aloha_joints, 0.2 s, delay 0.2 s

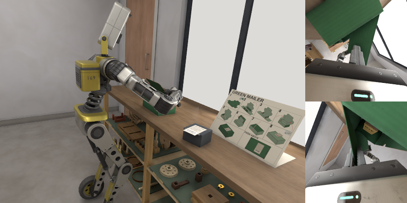R joints 45 50 -59 98 131 -37 60, 483 -72 945, 25 94 -24, -71 0 -71, 9. L joints 37 58 -55 101 139 -39 51, 452 115 930, 24 -94 -24, 71 0 70, 0. Torso joints 399. Base. Camera -369 -1216 1330, 52 80 -30, 85 -53 6
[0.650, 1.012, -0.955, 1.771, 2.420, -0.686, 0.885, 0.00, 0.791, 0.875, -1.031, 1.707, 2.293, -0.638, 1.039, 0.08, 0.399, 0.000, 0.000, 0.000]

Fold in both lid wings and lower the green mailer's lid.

[0.512, 0.989, -0.873, 1.780, 2.439, -0.646, 0.644, 0.00, 0.661, 0.869, -0.950, 1.737, 2.294, -0.594, 0.818, 0.00, 0.399, 0.000, 0.000, 0.000]
